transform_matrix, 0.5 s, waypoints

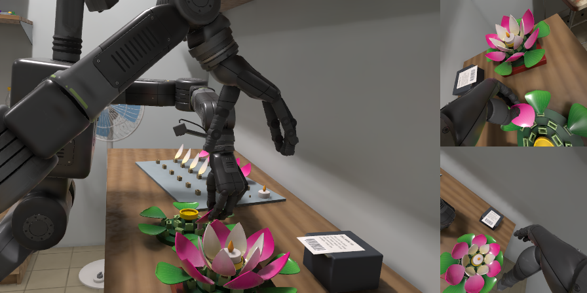R 329 -462 302, 0 0 -100, 100 0 0, 96, tips 15 -12 123, 21 106 124, 4 106 125, -13 107 122, -28 104 102. L 350 -209 90, -14 25 -96, -31 91 28, 0, tips 15 -39 124, 24 -52 125, 6 -51 125, -10 -43 56, -22 -41 51. Base. Camera 129 -1041 425, 26 94 -21, 97 -25 6
right matrix: 0.000 1.000 -0.003 0.329 1.000 0.000 0.000 -0.462 0.000 -0.003 -1.000 0.302; gripper: 0.096; thumb: 0.015 -0.012 0.123; index: 0.021 0.106 0.124; middle: 0.004 0.106 0.125; ring: -0.013 0.107 0.122; little: -0.028 0.104 0.102
left matrix: -0.941 -0.308 -0.139 0.350 -0.334 0.909 0.251 -0.209 0.049 0.282 -0.958 0.090; gripper: 0.000; thumb: 0.015 -0.039 0.124; index: 0.024 -0.052 0.125; middle: 0.006 -0.051 0.125; ring: -0.010 -0.043 0.056; little: -0.022 -0.041 0.051
base: 0.000 0.000 0.000

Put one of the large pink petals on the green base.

right matrix: 0.000 1.000 -0.003 0.329 1.000 0.000 -0.001 -0.462 -0.001 -0.003 -1.000 0.302
left matrix: -0.941 -0.308 -0.139 0.350 -0.334 0.908 0.251 -0.208 0.049 0.283 -0.958 0.077; thumb: 0.015 -0.047 0.122; index: 0.023 -0.050 0.124; middle: 0.006 -0.047 0.123; ring: -0.011 -0.043 0.055; little: -0.021 -0.041 0.052
